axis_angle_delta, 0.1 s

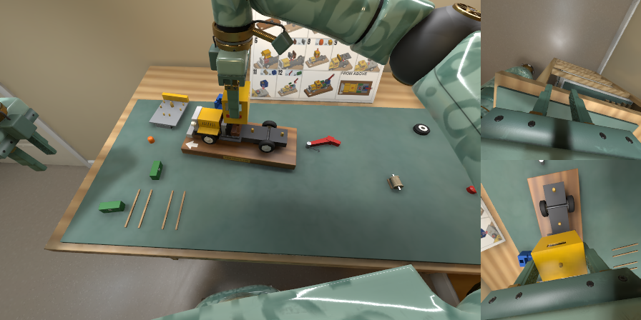R 523 -66 153, -1 -2 -100, -96 28 0, 71. L 490 375 83, 1 1 -100, 99 -13 0, 34. Base. Head -10 55. Camera 165 -12 435, 57 -10 -82, -17 -98 0

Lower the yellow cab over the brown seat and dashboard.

right position: 0.0 0.8 0.0; rotation: 0.00 0.01 -1.00 4.0; gripper: 6.1
left position: 0.0 0.0 0.0
base: 0.0 0.0 0.0
